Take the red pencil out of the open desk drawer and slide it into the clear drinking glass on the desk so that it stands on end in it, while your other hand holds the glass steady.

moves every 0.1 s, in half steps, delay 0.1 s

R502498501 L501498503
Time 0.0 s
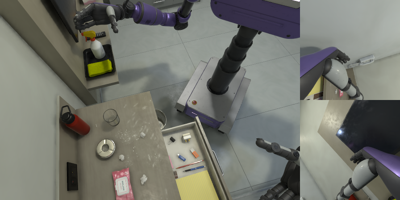C562 R420650449501487401407463504168t526482716i537682718m507683719r478684713l451681680e552733555 L580644258402483505509478597168t526518716i537318718m507317719r478316713l451319680e734722349

Li499500500m500503500
Li496500500m500534497r500518502l500504502
Li493500499m501577474r501572489l503539511
Li492500499m503595433r503603448l510593492
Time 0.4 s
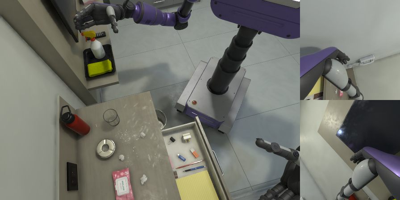C562 R420650449501487401407463504168t526482716i537682718m507683719r478684713l451681680e552733555 L580644258402483505509478597164t526518716i534318718m507338718r478327714l451322682e733722349

Li494499499m503568425r504588407l513606444
Lm503529446r504541419l509568421
Lr502508457l503520437
L502498501m501502489l500500476
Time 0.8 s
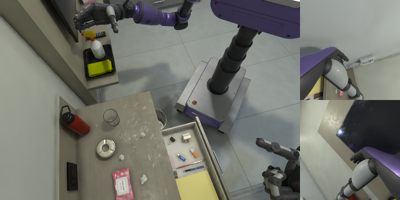C562 R420650449501487401407463504168t526482716i537682718m507683719r478684713l451681680e552733555 L580644258402483505509478597122t526519716i527317717m510423639r482430622l463434622e734722349

Lm500500492r500500496l500497492
Rt500501500i500499500m500499500r500499500 Lt500499500i499504501r500499497l501498494
R508500498t500509501i500491501m500491500r500491500l500494504 L498498503499500497500t500491501i499517502
R519502488504498498500t500512501i500486501m500488500r500488500l500491505 L491502506500500493500t500488501i500519502
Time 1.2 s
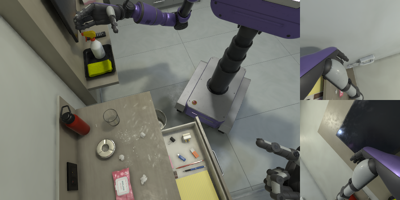C562 R420650449501487401407463504168t526483716i537681719m507683719r478683713l451681680e552733555 L580645258402483505509478597120t527518716i526320718m511424630r483430616l463431606e734722349

R531506472508496498500t500515501i500486500m500488500r500488500l500493504 L485506510499498486500t500484501i500515501
R541510459513494498500t500513500i500488500m500488500r500488500 L477512514501498479500t500486500i500512500
R544520443516492496500t500513500i500488500m500488500r500488500l501492504 L471520517501498475500t500487500i500512500
R544528428520490494500t500506500i500494500m500488500r500488500l501490504 L468530518499498474500t500487500i500511500
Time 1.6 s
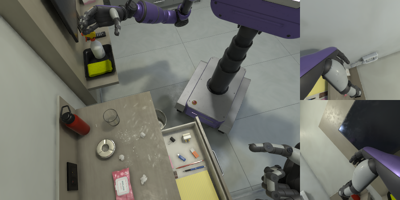C562 R427652442503494400406465499138t526501718i537663719m507666719r478667713l451671685e552730561 L576648260400495504505476597090t527499718i526342720m511424630r483429615l463431604e731721346

R536534419520490494500t500505500i500495500m500495500r500495500l500490504 L465536519501498472500t500487500i500512500
R524540414522492495500t500501500i500499500m500501500r500496500e435494491 L464540518501500472500t500488500i500512500
R513544414522492495500t500505500i500498500m500501500l500498501 L462542519501500472500t500489500i500512500
R505546414521492496500t499500500i500499500 L464548518501500472500t500489500i500512500
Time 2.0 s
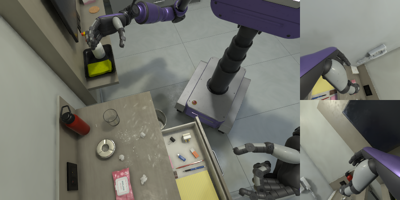C562 R435663421511510401405472487125t527507718i537657719m507660719r478657713l451661690e542726566 L568659263401517501497476597064t527482717i526359719m511424630r483429615l463431604e723717340

R498550415521492496500t500503500i500498500m500497500 L465550519499498474500t500489500i500512496e464480471
R491550415522494495500t500499500i500499500m500497500 L464550518499498474500t500490500i500512489
R487550417522494495500i500501500m500497500 L466554517501500475500t500491498i501512483
R484550418521496496500t500499500i500501500 L466552517502500478500t500490492i502511483
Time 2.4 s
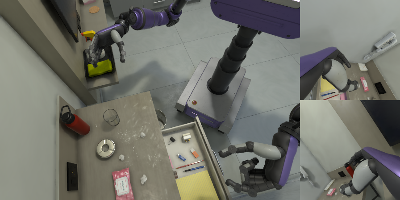C562 R434673404517522404405478478122t526508718i537655719m507657719r478657713l452660690e532727560 L562670266406533499491477597045t527471717i527374712m511424630r483429615l463431604e718715337

R482554419521496496500 L469552516500500477500t500491487i502510489
R480554418523496497500 L469550516500500477500t500493488i501503496
R479554419523498497500 L472550516501498479500t500497492i500503499e460484485
R481554420523498497500 L473550514501498479500t502490491i500503500
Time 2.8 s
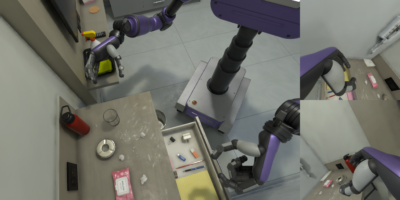C562 R431686386523535409406485470122t526508718i537656719m507656719r478657713l452660690e517726549 L555683269412548498486478597029t527459704i529383698m511424630r483429615l463431604e710713335

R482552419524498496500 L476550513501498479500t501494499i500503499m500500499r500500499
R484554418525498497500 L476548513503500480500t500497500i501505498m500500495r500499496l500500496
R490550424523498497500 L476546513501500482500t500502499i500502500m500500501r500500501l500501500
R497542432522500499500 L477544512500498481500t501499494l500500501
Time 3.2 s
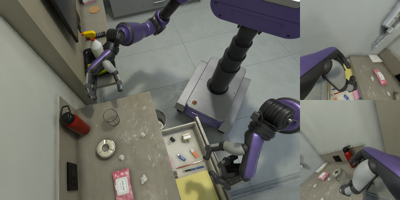C562 R427700368529549418407495464122t526508718i537656719m507656719r478657713l452660690e503723534 L550695272420560497481480596022t528454701i530387697m511424627r483429613l463431602e702712334

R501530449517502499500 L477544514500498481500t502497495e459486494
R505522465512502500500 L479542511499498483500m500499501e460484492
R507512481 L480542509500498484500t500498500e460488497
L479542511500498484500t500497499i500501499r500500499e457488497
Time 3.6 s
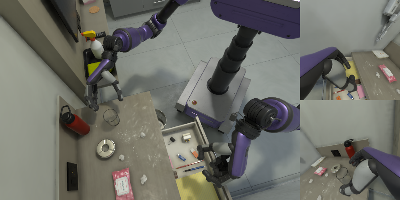C562 R428708358530557424407501463122t526508718i537656719m507656719r478657713l452660690e496721522 L545707274430571495477483596020t529451696i529387698m511424630r483429616l462431604e693709333

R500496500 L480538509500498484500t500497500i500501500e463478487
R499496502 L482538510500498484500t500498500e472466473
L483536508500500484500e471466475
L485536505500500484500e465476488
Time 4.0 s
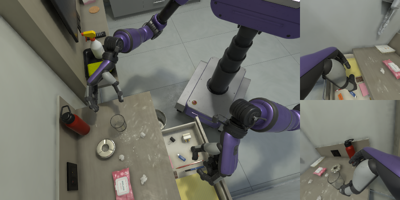C562 R428707358529557424407500464122t526508718i537656719m507656719r478657713l452660690e496722522 L542716275438578494473486595017t529449696i529387698m511424630r483430615l462431604e689706331

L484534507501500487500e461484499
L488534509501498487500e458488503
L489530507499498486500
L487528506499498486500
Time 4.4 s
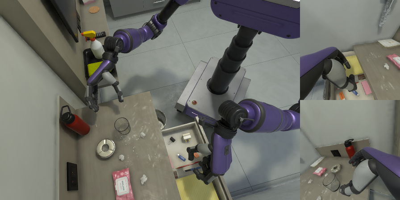C562 R428707358529557424407500464122t526508718i537656719m507656719r478657713l452660690e496722522 L539724276446584494471488595017t529449696i529387698m511424630r483430615l462431604e683703330

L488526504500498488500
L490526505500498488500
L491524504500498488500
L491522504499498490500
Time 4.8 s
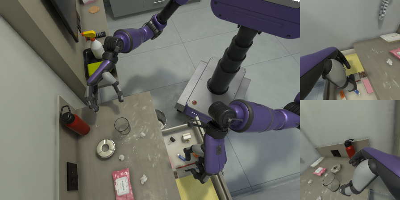C562 R428707358529557424407500464122t526508718i537656719m507656719r478657713l452660690e496722522 L537731277455589494469491595017t529449696i529387698m511424630r483430615l462431604e675701331

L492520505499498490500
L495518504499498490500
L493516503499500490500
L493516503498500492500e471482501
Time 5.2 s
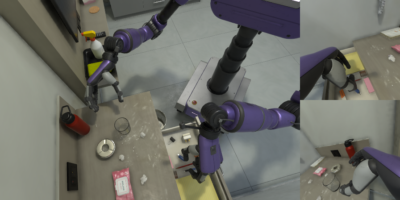C562 R428707358529557424407500464122t526508718i537656719m507656719r478657713l452660690e496722522 L535737277463593493467494594017t529449696i529387698m511424630r483430615l462431604e668699332

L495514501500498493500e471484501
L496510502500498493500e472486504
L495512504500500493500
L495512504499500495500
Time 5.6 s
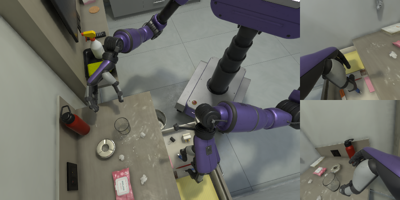C562 R428707358529557424407500464122t526508718i537656719m507656719r478657713l452660690e496722522 L534740277469595492466496594017t529449696i529387698m511424630r483430615l462431604e664696333

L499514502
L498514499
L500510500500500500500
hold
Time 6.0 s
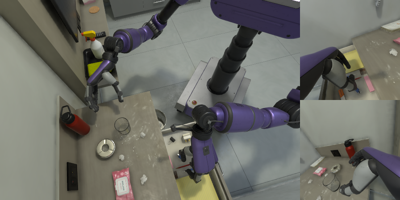C562 R428707358530557424407500464122t526508718i537656719m507656719r478657713l452660690e496722522 L534743277470595492465497594017t529449696i529387698m511424630r483430615l462431604e663696334

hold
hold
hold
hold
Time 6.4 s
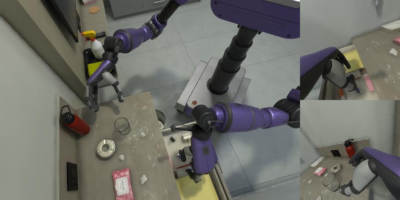C562 R428707358530557424407500464122t526508718i537656719m507656719r478657713l452660690e496721522 L534744277470595492465497594017t529449696i529387698m511424630r483430615l462431604e663697334

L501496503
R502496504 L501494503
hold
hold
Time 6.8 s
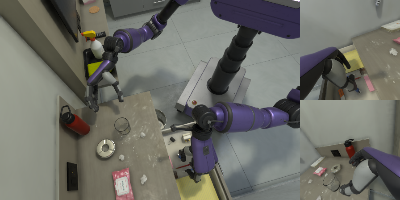C562 R428707358530557424407500464122t526508718i537656719m507656719r478657713l452660690e496721522 L534743277470595492466497594017t529449696i529387698m511424630r483430615l462431604e663697334

hold
R519492493 L489512503t500495500i501506500
R537490478 L479530504t500493500i501507500
R553498455 L476554504t500498499i500503498m500500499r500500499l501500499
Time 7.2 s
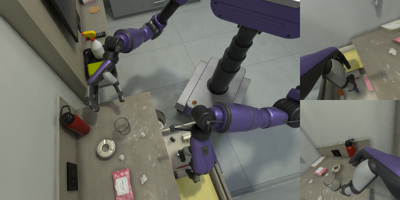C562 R430706357530557423407500464122t526508718i537656719m507656719r478657713l452660690e497722522 L532745277470595493466496594014t529447696i530389699m511424630r483430615l462431604e662696334

R560514436t500505500i500496500m500496500r500496500l500496501 L480568502t500500499i500504500m500500501r499500500l501500500e476504520
R556530424t500504500i500499500r500494500l500491502 L488570504t500499500i500505500m500500501e484506518
R546540425t500504500i500498500m500499500l500495501 L495558504i500504501r500500501
R536538437t500503500i500496500m500497500l500497500 L501546503t500496501i501505500
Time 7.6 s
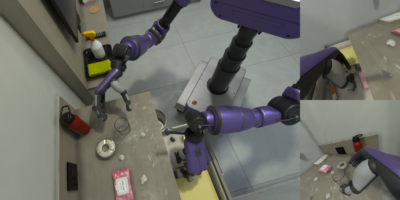C562 R442712341530558424407500464116t526512718i537654719m507653719r478652713l452653691e503727508 L528761278471595493466497594008t529444696i530395699m511425630r482430615l463431604e658698339

R525532452t500505500i500495500m500495500r500495500l500497500 L502538501t500496500
R517526464t500505500i500495500r500495500 L504528500t500496500
R513522471t500505500i500495500m500495500l500498500 L503520502t500497499i500501499
R512516480t500502500i500498500m500499500 L501514503t500500499i500502498m500499499r500500499l500500499e489492498
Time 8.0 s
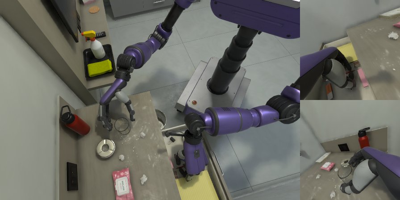C562 R446718332530558424407500463106t526516718i537649719m507648719r478647713l452650691e506728502 L528767277470595492466497594002t529440696i531398698m511424630r483430616l463431604e659700341

R508512486t500505500i500497500m500498500 L501516503t500498499i500504499m500500495r500499495l500499496e488486493
R501506494t500501500i500499500 L502514504t500497499i500505499m500501494r500500495l501499495e486488496
Rt500504500i500497500m500498500 Lm500501494r500500495
Rt500499500i500499500 L503512502m500500494r500500495l501499496
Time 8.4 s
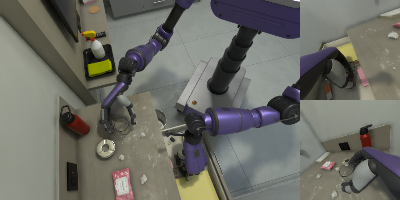C562 R448720329530557424407500464100t527520718i536646719m507646719r478646713l452650691e509729500 L528768278470595492466497594000t530437693i532404695m511425624r483429611l463431600e659699339

Li500499501m500500494r500499495l501499496
Lt499500501i499497501m500500495r499499495l501499496
Lt499501502i499496502m500500495r499499495l500499496
Lt499502502m500498497r499498497
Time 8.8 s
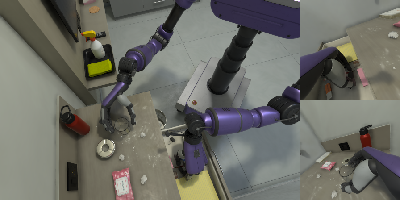C562 R448720329530557424407500464100t526519718i536645719m507645719r478646713l452650691e509730500 L528768278470595492466497594000t530436693i532404695m512425618r483429605l463429595e659699339

Rt500505500i500495500m500495500r500495500l500496500 L504508500t500500502i500501502m500498499l500500499
R502500501 L504502500t500498501i500503501m500498499r500498498l500500499
Ri500495500m500495500r500495500l500496500 L503498499t500498500m500499497r500498497l500499498
Rt500504500i500495500m500495500r500495500l500496500 Lt499496499i500504499m500499496r500498496l500499497
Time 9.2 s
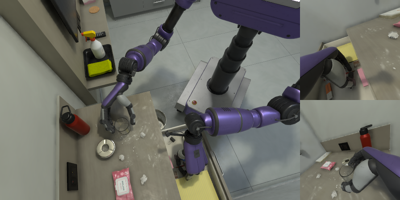C562 R448720329530557424407500464091t527523718i536640719m507641719r478642713l452646691e509730500 L528767278470595492466497594000t530435694i532406696m512422615r483427602l462429593e659699339

Rt500504500i500495500m500495500r500495500l500496500 Lm500499496
Ri500495500m500495500r500495500l500496500 Lt500497500r499499497l501499498
Rt500504500i500495500m500495500r500495500l500496500 Li500502500r499499498
Rt500504500i500495500m500495500r500495500l500496500 L502498501m500500499
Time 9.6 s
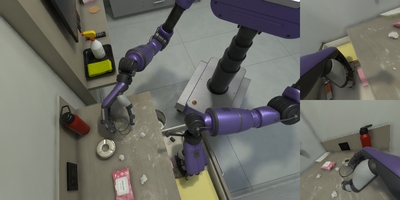C562 R448720329530557424407500464082t527527718i536635719m507635719r478636713l452641691e509730500 L528768278470595492466497594000t530433694i532408695m512421611r482425599l461427590e659699339

Ri500495500m500495500r500495500l500496500 L502496501t500497500i500503500
Rt500504500i500495500m500495500r500495500l500496500 L502496501
Rt499504500i500495500m500495500r500495500l500496500 L502492501t500498500i500502500r500499499
Rt499504500i501500500m500495500r500495500l500496500 L502488501t500499500i500501500m499500502r500500501l501501501
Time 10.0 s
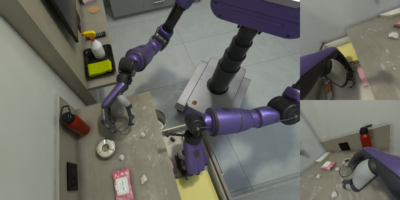C562 R448720329530557424407500464072t527531718i536630720m507629719r478630713l452636691e509730500 L528767278470595492466497594000t530432695i532408697m512421610r482425598l461427589e659699339

Rt500502500i500499500m500500499r500495500l500493500 L501484503m499501504r500501503l501501503
Rt500505499i500498499m500500499l500494500 L501480503m500501505r500502504l501502503
Rt501509499i500495499m500499499 L499474502m500501504r500501503l501501503
Rm500497499 L500468500m500500503r500501502l501501502
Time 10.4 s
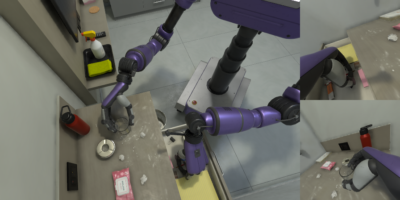C562 R448720329530557424407500464070t527533718i537629719m507629719r478624713l452628691e509730500 L528763278470595492466497594000t530432695i532408697m511423614r483427602l462429593e659699338

Ri500494499m500496499r500499500l500498500 L502458501m500500502
Rt500508499 L502442501m500500502r500500501e484476488
Rr500499500 L501430503e482470484
Rm500496500 L499420502t500498499i501503499m500499500e479466485
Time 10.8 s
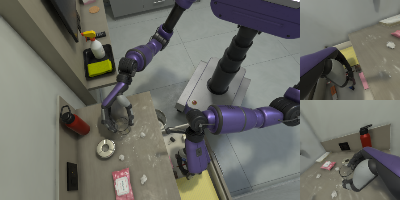C562 R448720329530557424407500464070t527533718i537629719m507629719r478623713l452627691e509730500 L528754278470595492465497594000t530432695i532408697m512423616r483427603l462429594e659697336

L500422500m500499498r500499498l501499498e476466485
L500428500t500497499i501504498m500499496r499498496l501499497e477468488
L501446503t500496499i500504498m500499496e479474492
L500464500i500505498m500499496r499499497l500499497
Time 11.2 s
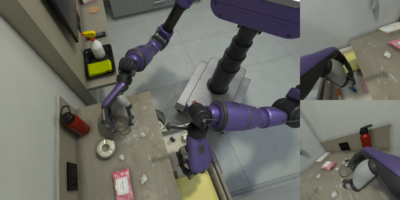C562 R448720329530557424407500464069t527533718i537629719m507628720r478623713l452627691e509729500 L528738278470595492465497594000t530433695i533409697m512422613r482426601l462428592e658692333

L502482501r500499498
Lt500495499r500499498
Lt500497499i500503498
Lt500498499i500502499m500500501r500500501l501500501
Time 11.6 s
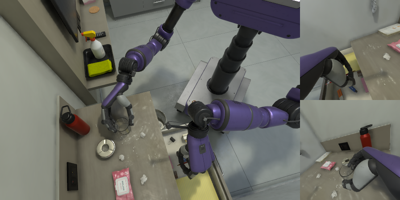C562 R448720329530557424407500464069t527533718i537629719m507628720r478623713l452627691e509729500 L528735278470595492465497594000t530432696i532409698m512421610r482425598l461427589e657690332

Lm500501503r500501503l501501503
L493488503m500501505r500501504
L478470505r500501503l501501503
L460448508501504505500e464448483
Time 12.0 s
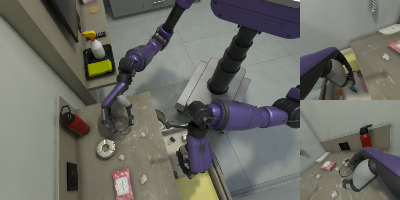C562 R448720329530557424407500464069t527533718i537629719m507628720r478623713l452627691e509729500 L527734278470595492466497594000t530432695i532409698m512422614r483426602l462428592e657690332

L446430516504508512500t500497499i500503498m499500500l501500500e471442475
L442422518508512517500i501504498m499500498r500499498l501499498e473458486
L436420524511514521500t500496499m500499497r499499496l501499497e477462488
L432424527510514522500i501505497m500499496l500499497e483454482
